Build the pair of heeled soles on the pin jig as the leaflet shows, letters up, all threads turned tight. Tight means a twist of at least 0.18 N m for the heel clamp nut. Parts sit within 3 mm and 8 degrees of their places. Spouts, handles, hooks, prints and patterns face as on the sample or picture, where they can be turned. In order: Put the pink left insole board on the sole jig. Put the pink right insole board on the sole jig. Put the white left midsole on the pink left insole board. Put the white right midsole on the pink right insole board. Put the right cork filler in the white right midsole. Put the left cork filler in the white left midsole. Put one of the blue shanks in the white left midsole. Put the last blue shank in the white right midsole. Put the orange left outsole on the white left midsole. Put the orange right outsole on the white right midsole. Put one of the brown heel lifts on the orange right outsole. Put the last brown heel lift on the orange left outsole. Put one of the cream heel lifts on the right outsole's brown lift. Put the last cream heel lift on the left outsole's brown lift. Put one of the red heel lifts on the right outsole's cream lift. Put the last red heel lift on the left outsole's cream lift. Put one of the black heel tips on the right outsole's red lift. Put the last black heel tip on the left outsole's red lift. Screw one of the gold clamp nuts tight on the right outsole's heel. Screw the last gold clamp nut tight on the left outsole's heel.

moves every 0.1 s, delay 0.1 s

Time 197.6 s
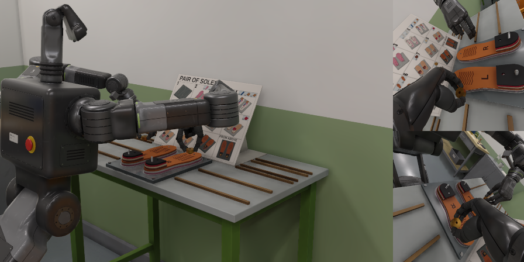C515 R492622660500600500402500518020t516530624i523566625m506565625r490542556l478542551e517570583 L449622701500600501401500510021t515472624i523437625m506435625r490459557l479460552e351562723

R459490483500473500500m500494498r500502499 L487491459499470500500
R458490482499473500500e496494513 L487490459500469500500
R459490482499473500500e495493515 L487489458500469500500r500498499l500499500
R461490483500473500500e494493518 L487490458500469500500
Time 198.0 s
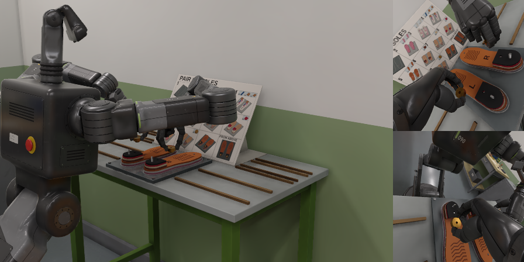C515 R476619654500600500402500481020t516530624i523566625m506565625r490543556l478542551e516569587 L444619685500600500405500470021t515472624i523437625m506435625r490458556l478459551e354559723

R466494485500476501500e494497517 L489494462500472500500
R471499488500481501500e494499516 L490498468500476500500
R480505491500487500500 L493503478499483500500
R489509495500493500500 L496509488499491501500
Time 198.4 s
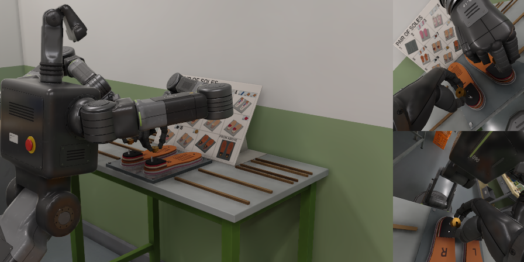C515 R463618648500600501413500450020t516530624i523566625m506565625r490543556l478542551e513567594 L439617670501600500423501437021t515472624i523437625m506435625r490457556l478458551e376553719

R495507498 L498509495
Rt500513497 L499504498500499500500
hold
R500499499
